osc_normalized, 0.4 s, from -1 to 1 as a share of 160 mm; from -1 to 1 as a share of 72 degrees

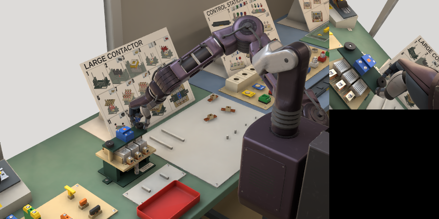R 538 -11 133, 0 0 -100, 99 17 0, 16, tips 12 19 104, 13 59 105, 5 37 58, -8 33 51, -18 33 46. Base. Camera -394 896 979, 58 -63 -52, -74 -67 -1

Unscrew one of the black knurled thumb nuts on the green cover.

[0.005, 0.001, 0.000, 0.000, 0.004, -0.626, 0.71, -0.001, 0.028, 0.000, -0.007, 0.019, 0.001, 0.000, -0.001, 0.027, 0.000, 0.000, 0.022, 0.005, -0.006, 0.026, 0.000, 0.000, 0.000]
